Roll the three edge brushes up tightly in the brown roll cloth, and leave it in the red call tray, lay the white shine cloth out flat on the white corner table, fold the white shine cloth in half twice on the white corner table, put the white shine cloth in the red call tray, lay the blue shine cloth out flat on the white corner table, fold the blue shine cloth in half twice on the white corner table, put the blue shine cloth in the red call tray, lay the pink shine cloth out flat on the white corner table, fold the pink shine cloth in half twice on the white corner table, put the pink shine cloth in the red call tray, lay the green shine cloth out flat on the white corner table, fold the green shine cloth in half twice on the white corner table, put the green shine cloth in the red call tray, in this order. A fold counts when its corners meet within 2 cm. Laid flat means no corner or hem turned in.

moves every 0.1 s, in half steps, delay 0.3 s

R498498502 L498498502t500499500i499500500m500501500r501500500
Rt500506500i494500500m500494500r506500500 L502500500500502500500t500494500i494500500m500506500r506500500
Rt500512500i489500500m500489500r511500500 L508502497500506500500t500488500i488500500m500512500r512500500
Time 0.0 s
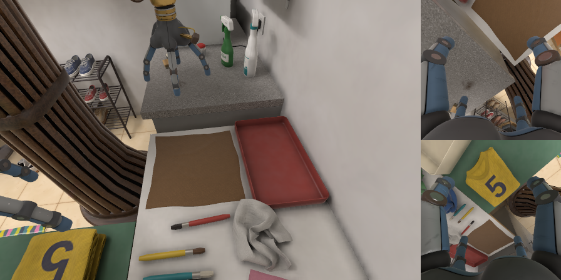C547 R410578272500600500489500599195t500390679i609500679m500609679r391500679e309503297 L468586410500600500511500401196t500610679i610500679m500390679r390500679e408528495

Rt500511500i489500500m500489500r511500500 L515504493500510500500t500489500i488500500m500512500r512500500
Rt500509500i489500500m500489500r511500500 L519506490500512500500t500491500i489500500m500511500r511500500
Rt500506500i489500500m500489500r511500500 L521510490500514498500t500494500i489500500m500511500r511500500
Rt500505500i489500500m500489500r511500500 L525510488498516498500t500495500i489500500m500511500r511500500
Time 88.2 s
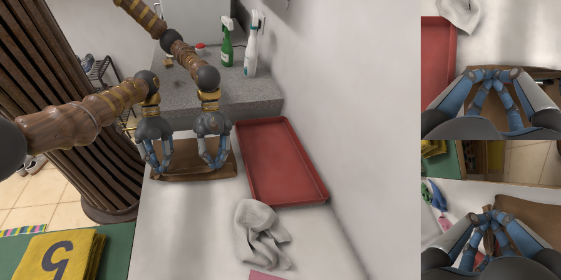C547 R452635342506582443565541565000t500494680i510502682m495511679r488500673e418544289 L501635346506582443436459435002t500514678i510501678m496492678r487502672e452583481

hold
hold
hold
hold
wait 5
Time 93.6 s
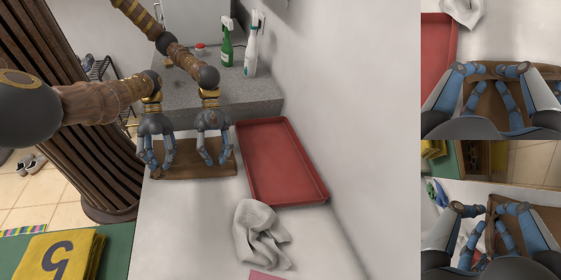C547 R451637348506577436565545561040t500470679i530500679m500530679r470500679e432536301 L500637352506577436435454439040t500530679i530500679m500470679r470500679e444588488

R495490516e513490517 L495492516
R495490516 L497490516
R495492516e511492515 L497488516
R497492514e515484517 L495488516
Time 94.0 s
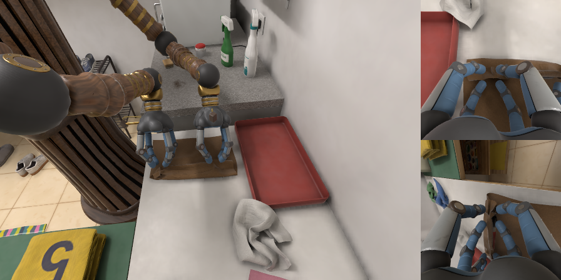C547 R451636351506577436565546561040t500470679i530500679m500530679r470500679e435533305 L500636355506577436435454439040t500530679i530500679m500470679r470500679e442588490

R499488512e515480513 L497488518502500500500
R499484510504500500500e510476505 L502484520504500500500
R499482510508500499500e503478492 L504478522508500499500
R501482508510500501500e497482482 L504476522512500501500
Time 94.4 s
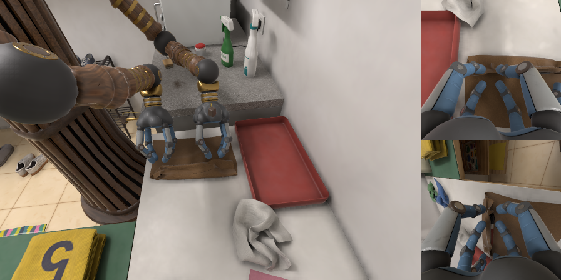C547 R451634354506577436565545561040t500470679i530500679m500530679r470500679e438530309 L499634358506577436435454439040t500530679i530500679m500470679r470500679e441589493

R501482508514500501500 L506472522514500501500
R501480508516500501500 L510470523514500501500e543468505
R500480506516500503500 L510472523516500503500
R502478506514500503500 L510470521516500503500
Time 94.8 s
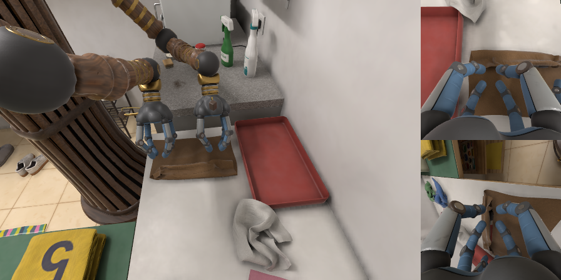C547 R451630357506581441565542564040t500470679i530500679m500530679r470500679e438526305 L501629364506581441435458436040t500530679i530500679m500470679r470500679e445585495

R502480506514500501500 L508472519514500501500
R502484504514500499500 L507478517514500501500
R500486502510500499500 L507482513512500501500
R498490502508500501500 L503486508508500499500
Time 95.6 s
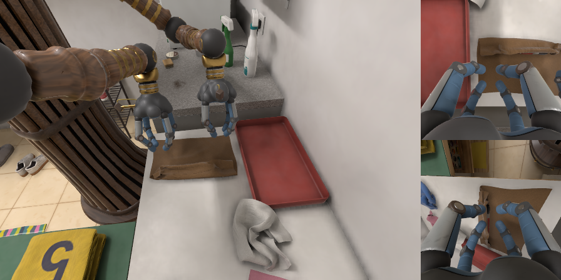C547 R452624360505590458564530571040t500470679i530500679m500530679r470500679e433522295 L505620372505590457436470429040t500530679i530500679m500470679r470500679e457575495

R501500492t500497500i503500500m500503500r497500500 L497500490500500502500t500503500i503500500m500497500r497500500
R505500484t500491500i509500500m500509500r491500500 L498502478502500504500t500509500i508500500m500492500r492500500
R506500475502500500500t500486500i514500500m500514500r486500500 L498504470502500506500t500514500i514500500m500486500r486500500e524484470
R508500469504500500500m500512500r488500500 L499504464502500506500t500512500i512500500m500488500r488500500
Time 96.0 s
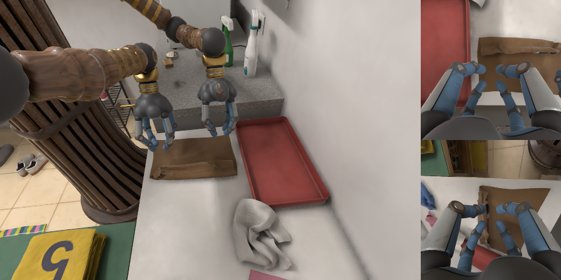C547 R452624360504591458564530571040t500470679i530500679m500530679r470500679e432522294 L505620372505590457436470429040t500530679i530500679m500470679r470500679e457575494

R509502465 L499502458502500506500
R511502463504500500500e482486473 L496504454501500508500
R513500461e479482468 L498504450501500508500
R513500459504500500500i501500500e478486470 L498506448503502508500i501500500
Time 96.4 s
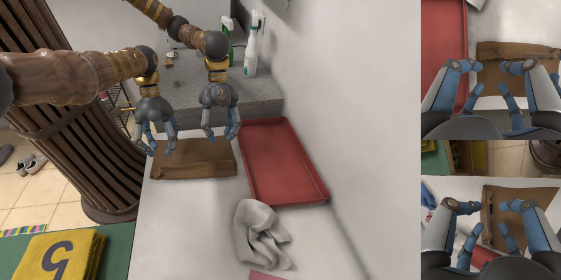C547 R454625354504591459564529571066t500456679i543500679m500543679r457500679e429520289 L505621365501591459438469428066t500544679i542500679m500458678r458500679e462572486

R513502459504500500500 L498506448503502508500
R515502459504500500500 L500506448503500508500
R513502459 L500506450501500508500
R511502461502500500500 L498506452500500506500e516478445
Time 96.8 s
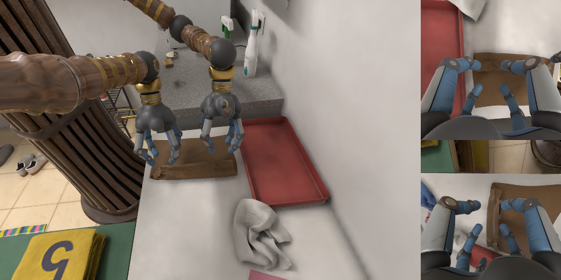C547 R458625345504592462564527572069t500456679i544500679m500544679r456500679e424517282 L505623354494592461439466428070t500545679i544500679m500456679r456500679e467568474

R511502465504500500500 L498506456500500506500e514476447
R512504469 L499508460500500506500e510480449
R508504473502500500500 L497510468502500506500
R506504479 L500508474
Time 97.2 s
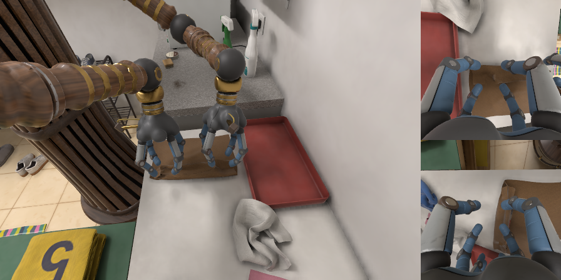C547 R461626336504593464564526573069t500456679i545500679m500544679r456500679e419515276 L505625342488592463441463428070t500545679i545500679m500456679r456500679e471564462

R505504486502500500500 L501508482500500502500
R501504492 L497510490
R500506498 L498512498
R500510502 L498514500
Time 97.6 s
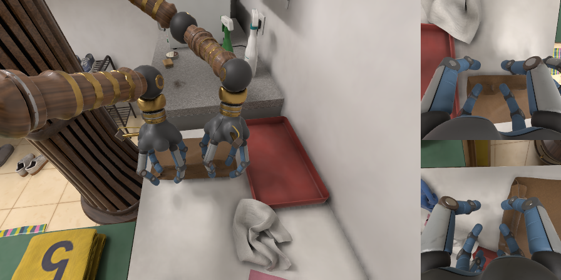C547 R463628331504594466563524573069t500456679i545500679m500544679r456500679e416514273 L505627335484592465443462427070t500545679i545500679m500456679r456500679e471561454

R498514504 L498518502
R498516504 L498520504
R498518504 L498520504
R498516504 L498518502
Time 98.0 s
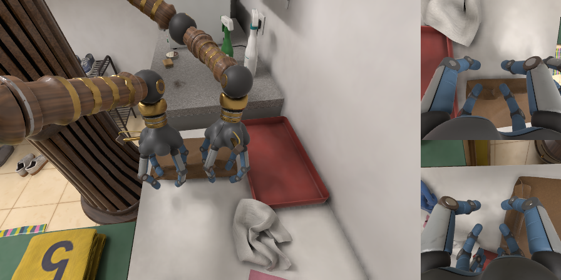C547 R463630330504594466563524573069t500456679i545500679m500544679r456500679e415516273 L505631334484592465443462427070t500545679i545500679m500456679r456500679e470562453

R498512504e507506507 L498516502
R498508502 L498512502
R498504502
hold
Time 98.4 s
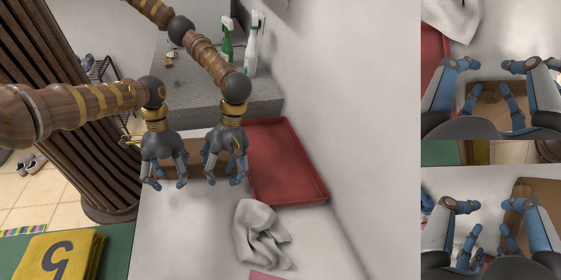C547 R463634330504594466563524573069t500456679i545500679m500544679r456500679e416518275 L505636334484592464443462427070t500545679i545500679m500456679r456500679e469564452

hold
hold
hold
R498498504 L500500506
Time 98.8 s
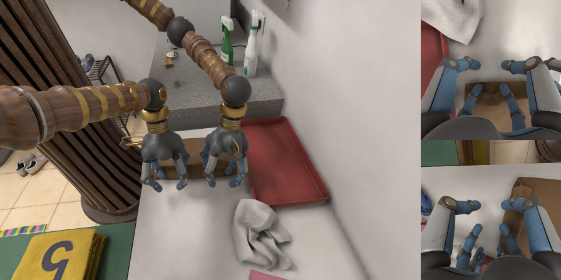C547 R463635330504594466563524573069t500456679i545500679m500544679r456500679e416518275 L505637334484592464443462427070t500545679i545500679m500456679r456500679e469564452

R498498506 L501500508
R499500508 L499500510
R499500508 L497498512498500500500
R499500510 L497498514
R499498512 L499498514
R497498514 L497498514
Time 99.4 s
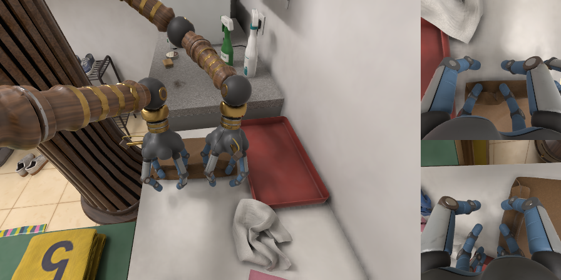C547 R463635331504594466563524573069t500456679i545500679m500544679r456500679e417519275 L505637335484592464443462427070t500545679i545500679m500456679r456500679e468565454

R497500514 L497498516
R497500516 L497498516e505496508
R497498516 L497498516
R495498516 L497498516
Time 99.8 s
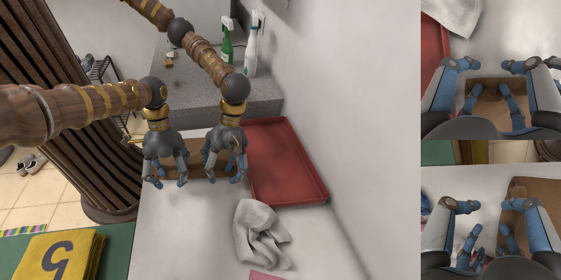C547 R463635333504594466563524574069t500456679i545500679m500544679r456500679e418520277 L505637338484592464443461428070t500545679i545500679m500456679r456500679e468567457

R495498518 L497498518
R497498518 L495500518
R497498518 L495500516
R497498516 L497498516
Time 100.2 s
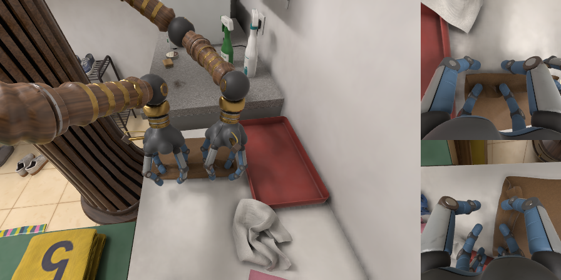C547 R463635337504594466564524573069t500456679i545500679m500544679r456500679e419521278 L505637341484592464443461428070t500545679i545500679m500456679r456500679e468567460

R497500516 L497498516
R497500514 L495498514
R497500514 L495500514502500498500
R497502514e513502515 L497500514502500494500
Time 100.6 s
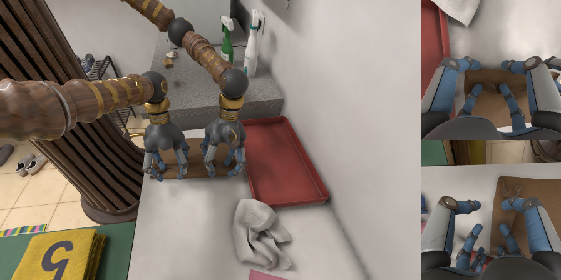C547 R463635340504594466563524573069t500456679i545500679m500544679r456500679e421522280 L504637345484592464443461428070t500545679i545500679m500456679r456500679e467568464

R497504514 L495502514500500494500
R497502514 L495502514500500494500
R497504514 L495502514501500492500
R497506512 L493502513503500488500
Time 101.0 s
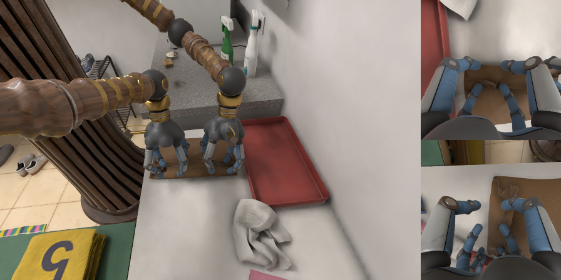C547 R462636343504594466563524573069t500456679i545500679m500544679r456500679e423522283 L504637347486592464442463428070t500545679i545500679m500456679r456500679e466570467

R497508510 L493504513503500486500e497502514
R497508510 L495502510501500486500
R499508512 L495502510501500488500
R499504512 L495500510501500492500
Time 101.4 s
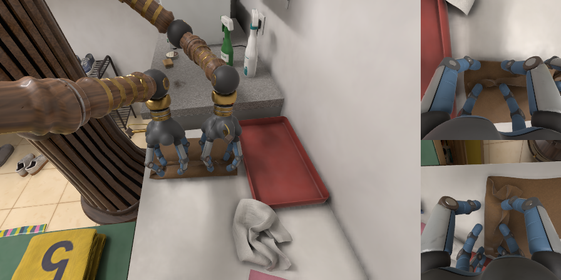C547 R462637346504594466564524573069t500456679i545500679m500544679r456500679e424524284 L503638350493593465439468427070t500545679i545500679m500456679r456500679e464572471

R497502512 L495500510500500494500
R497500512 L495500512500500496500
R497500512 L495500512
R497500512 L497498512500500498500
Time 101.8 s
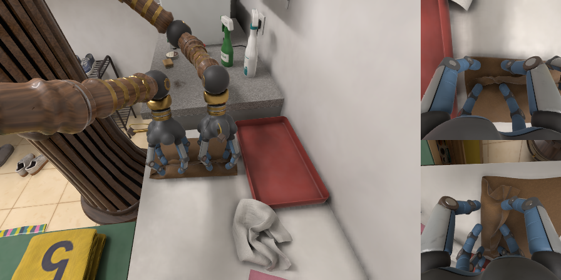C547 R462639348504594466563524573069t500456679i545500679m500544679r456500679e425526286 L503639352501594466437474427070t500545679i545500679m500456679r456500679e462574474

R497500512 L497498512
R497498512 L497498512
R497498512 L497498512502500498500
R499494510 L497494510
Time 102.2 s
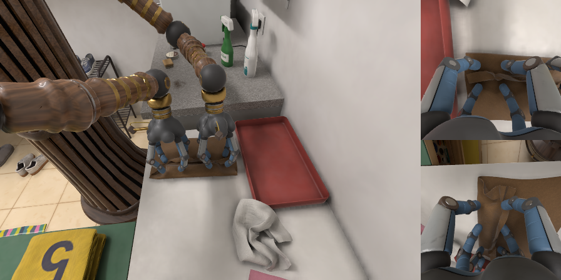C547 R461639351504594466563524573069t500456679i545500679m500544679r456500679e426527288 L502639355503594465437475427070t500545679i545500679m500456679r456500679e461575477

R499490510 L497490510500500500500
R497482510 L499484512
R497478510 L497478512e509490507
R497474510 L497472510
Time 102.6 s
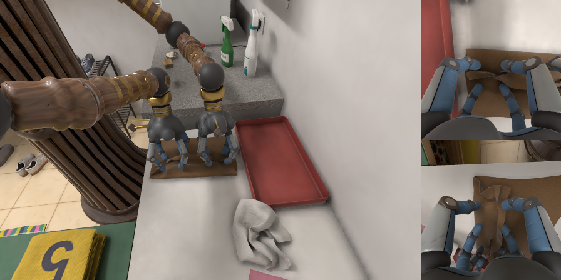C547 R461638353504594466563524573069t500456679i545500679m500544679r456500679e427527289 L502638357504594466436476427070t500545679i545500679m500456679r456500679e460575479

R497472510 L499470510
R497472510 L497472508
R497474508e508486505 L497474508
R498480506e508486505 L496480506
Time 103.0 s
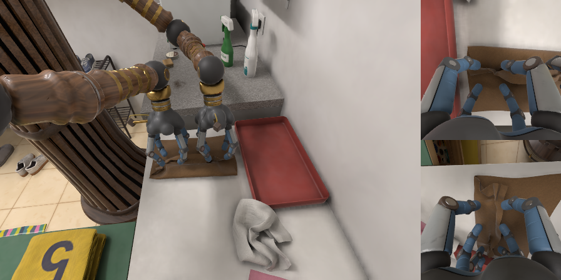C547 R461634355504594466563524574069t500456679i545500679m500544679r456500679e428525289 L502634360504594466437476427070t500545679i545500679m500456679r456500679e461574481

R498484504 L498484504
hold
L498496500
hold
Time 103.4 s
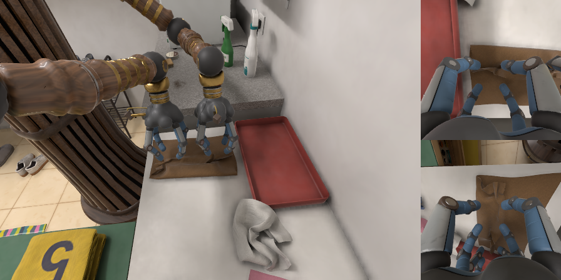C547 R461629357504594466563524573069t500456679i545500679m500544679r456500679e429522290 L501629361503594466437475427070t500545679i545500679m500456679r456500679e462573483

hold
R498498502
R498498500
R500500494 L500500494
R503504486 L499504484502500500500
R504506480502502500500 L498506476
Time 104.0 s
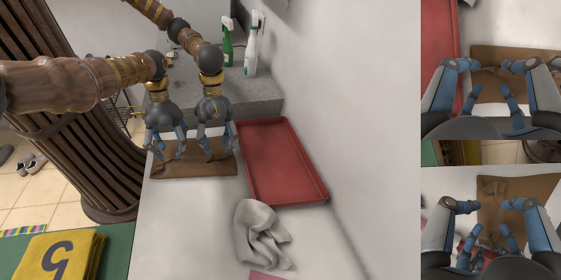C547 R461628357504594466563524573069t500456679i545500679m500544679r456500679e429522290 L502628361503594466437475427070t500545679i545500679m500456679r456500679e462573482

R506508475 L500506470502500500500e516488469
R506508473502500502500 L499508468502500500500e517486465
R506508471 L499508468502500498500e513488463
R506508473502500500500 L500508470502500498500
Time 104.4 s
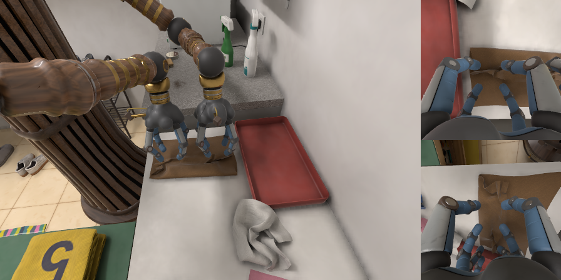C547 R462629354503594467564524573069t500456679i545500679m500544679r456500679e427522287 L502629357503594467437476426070t500545679i545500679m500456679r456500679e464572477

R504508476 L500506472502500500500
R503504482502500500500 L500504478
R503502488 L499502484
R502500494 L498500494500500498500
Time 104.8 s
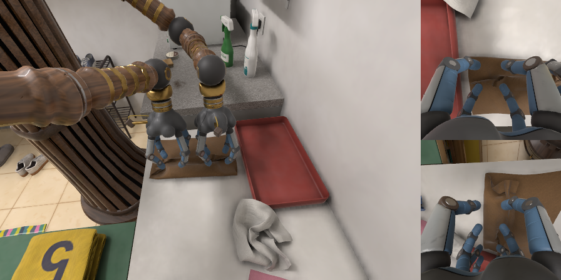C547 R464632348503595468564523574069t500456679i545500679m500544679r456500679e423522283 L502632350503595469436478426070t500545679i545500679m500456679r456500679e466569470

hold
L498498502
hold
R498500502
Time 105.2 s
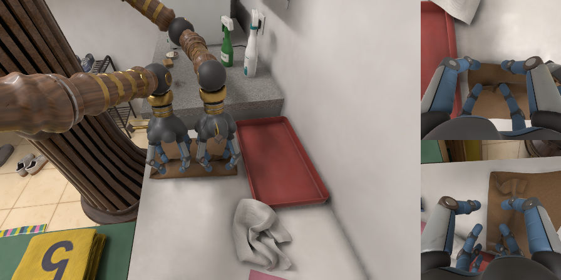C547 R464632345502595469564523574069t500456679i545500679m500544679r456500679e422522282 L502632347503595470436478426070t500545679i545500679m500456679r456500679e467569468

L498500502
R498502502 L498502502
R498504502 L498504502
R498504500 L498504500
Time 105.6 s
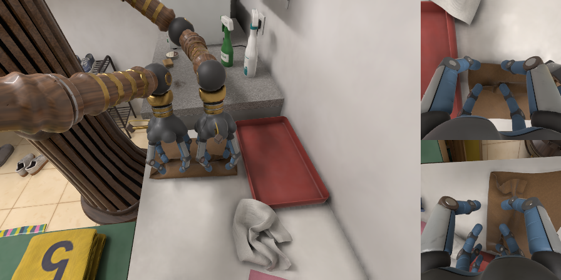C547 R464632345503595469564523574069t500456679i545500679m500544679r456500679e422522282 L502633347503595469436478426070t500545679i545500679m500456679r456500679e467569468

R498504500 L498504500
R498506502 L498504502
R498508502 L498506502
R498506500 L498506502
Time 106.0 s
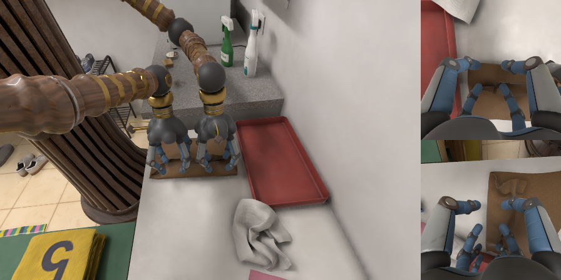C547 R464634345503595469564523574069t500456679i545500679m500544679r456500679e422523282 L502634347503595469436478426070t500545679i545500679m500456679r456500679e466570468

R500506500502500498500 L498506500
R500506502 L498506500
R498504502 L498504500
R498504502 L498504502
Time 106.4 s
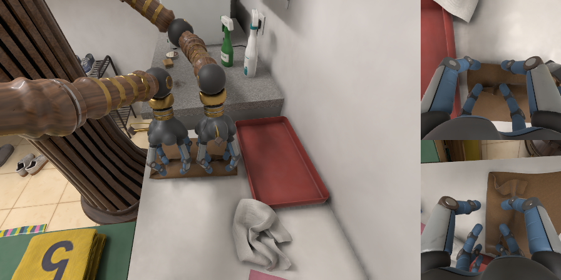C547 R464636345503595469564522574069t500456679i545500679m500544679r456500679e422524282 L503636347503595469436479426070t500545679i545500679m500456679r456500679e466570467

R498504500
L498502502
R498500502
hold
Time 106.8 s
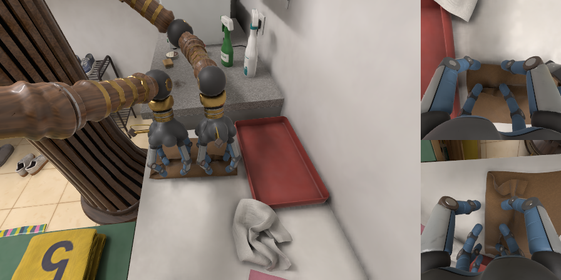C547 R464637345503595470564521574069t500456679i545500679m500544679r456500679e421525282 L502637347503595469436478426070t500545679i545500679m500456679r456500679e465571467

hold
hold
hold
R498498498 L498498498
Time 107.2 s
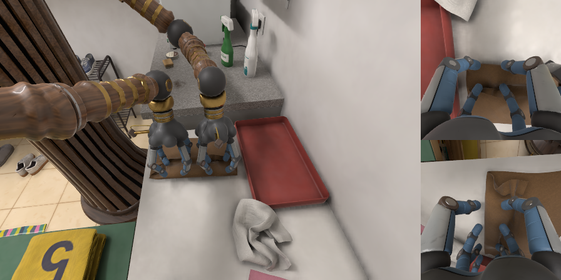C547 R464637345503595470564521574069t500456679i545500679m500544679r456500679e422525282 L502637347503595469436478426070t500545679i545500679m500456679r456500679e465571467

R498498496e504492502 L498498496500500502500
R499498492e502492500 L500498494
R501498490 L499498492
R499498488 L499498492
R499498488 L499498490
R499498488 L499498488e507490487
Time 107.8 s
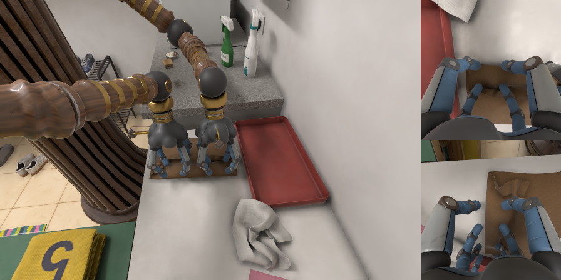C547 R465637344503595470564521574069t500456679i545500679m500544679r456500679e421523281 L503637346502595470437478426070t500545679i545500679m500456679r456500679e466570465

R501498486m500501500 L501498488r499499500
R501500486 L501498490
R501500488 L499500490r498499500
R499500488498498500500m500502501 L499500488
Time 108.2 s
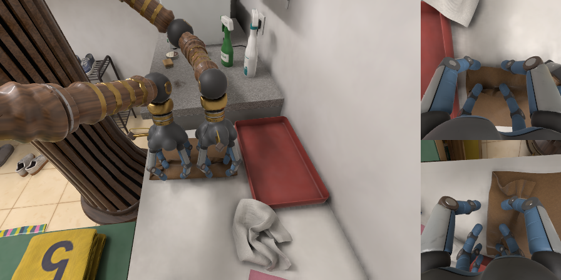C547 R465637341503595470564521574069t500456679i545500679m500544679r456500679e420523279 L503637343502595470437478426070t500545679i545500679m500456679r456500679e467568463

R499500488 L499500488
R499498490m500503501 L499500492r498499501
R499498492 L500500494
R500498496 L500500494
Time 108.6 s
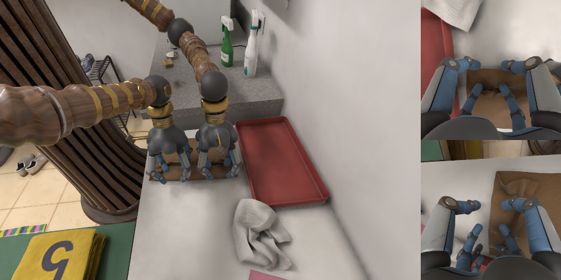C547 R465637338504595469563522574068t500456679i545500679m500544678r456500679e418522278 L503637340502595470437478426070t500545679i545500679m500456679r456500678e467568460

R500498496
L498500500r498499501
Lr498499502
hold
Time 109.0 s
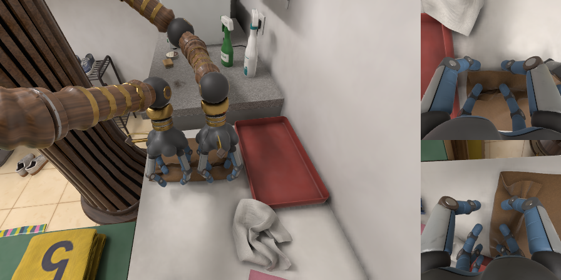C547 R465637336504595469563522574070t500456679i545500679m500545679r456500679e418521277 L503637339502595470437478426070t500545679i545500679m500456679r456500678e467567459

hold
Rm500500501 Lr497499501
hold
hold
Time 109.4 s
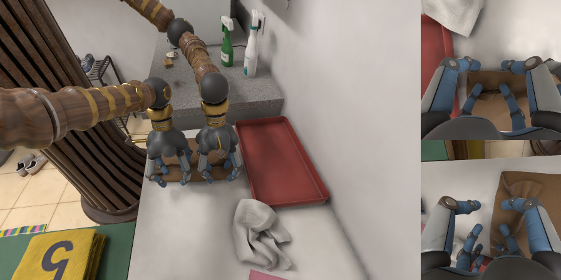C547 R465637335504595469563522574070t500456679i545500679m500546679r456500679e418521277 L503637338502595470437478426070t500545679i545500679m500456679r456500679e467567459

Rm500500499
Lr496498501
hold
hold
